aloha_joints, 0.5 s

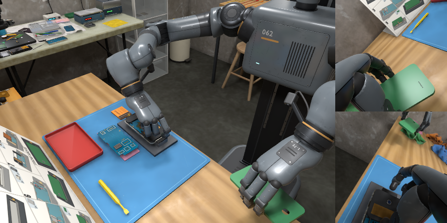R joints 44 66 -36 105 104 -73 -35, 544 -186 845, -10 2 -100, 23 97 -1, 34, tips 17 12 112, 27 82 113, 6 43 74, -13 40 67. L joints 61 76 -50 105 -102 63 -155, 570 164 911, -1 1 -100, -94 34 1, 67, tips 17 -6 123, 27 -90 125, 6 -90 124, -16 -90 121. Torso joints 520. Camera 933 226 1355, -58 -54 -61, -67 74 -1
[1.066, 1.326, -0.866, 1.830, -1.784, 1.101, -2.710, 0.70, 0.017, -0.006, 0.123, 0.027, -0.090, 0.125, 0.006, -0.090, 0.124, -0.016, -0.090, 0.121, 0.771, 1.154, -0.622, 1.835, 1.824, -1.278, -0.611, 0.36, 0.017, 0.012, 0.112, 0.027, 0.082, 0.113, 0.006, 0.043, 0.074, -0.013, 0.040, 0.067, 0.520]

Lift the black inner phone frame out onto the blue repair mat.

[1.066, 1.325, -0.866, 1.829, -1.784, 1.101, -2.710, 0.54, 0.017, -0.019, 0.123, 0.028, -0.083, 0.126, 0.006, -0.086, 0.124, -0.017, -0.088, 0.121, 0.761, 1.151, -0.624, 1.828, 1.821, -1.275, -0.626, 0.36, 0.017, 0.012, 0.112, 0.028, 0.081, 0.113, 0.006, 0.043, 0.075, -0.013, 0.041, 0.067, 0.520]
